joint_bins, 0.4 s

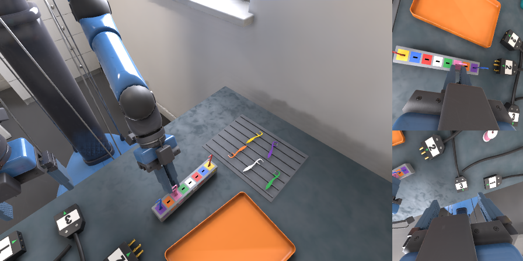R joints -21 18 86 0 -103 21, 511 -46 177, 0 0 -100, 0 -100 0, 94. L joints -3 4 75 0 -45 17, 569 189 55, 55 -3 -83, 19 -97 16, 13. Torso joints 814. Camera 806 119 547, -55 35 -76, 55 84 -1

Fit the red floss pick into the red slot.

128 129 127 128 128 128 255 152 116 148 147 117 96 36 128
